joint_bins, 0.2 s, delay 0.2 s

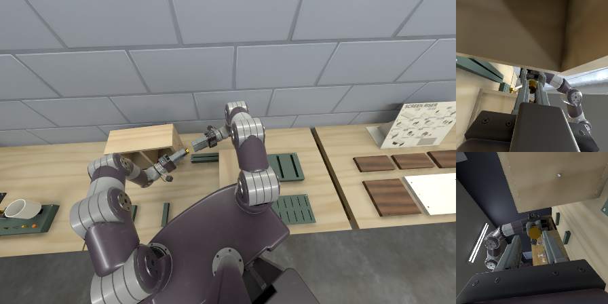R joints 24 73 27 62 -109 -95 -74, 460 -138 977, 8 100 -1, 0 -1 -100, 44. L joints -5 72 27 74 -77 -89 98, 462 -69 971, 13 -99 0, 1 0 100, 15. Torso joints 821. Base. Head -34 60. Camera -1 -40 1680, 41 -28 -87, -57 -82 0

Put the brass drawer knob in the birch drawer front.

124 128 129 129 132 128 126 120 128 128 128 128 128 128 128 0 128 128 128 128 128 128
